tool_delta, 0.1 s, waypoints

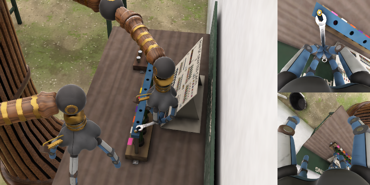R -194 949 644, 0 100 0, 17 0 99, 195, tips 0 -110 179, 109 0 179, 0 109 179, -109 0 179. L 73 1116 958, -2 100 -1, -89 -1 45, 5, tips 0 12 178, 14 -2 178, 2 -13 177, -12 3 177. Base. Camera 1328, -1 71 71, 100 2 0

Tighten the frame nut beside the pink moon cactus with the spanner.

R501500500500500500500 L515511484500500474495t500487492i480502487m498518488r519497488 B500500500
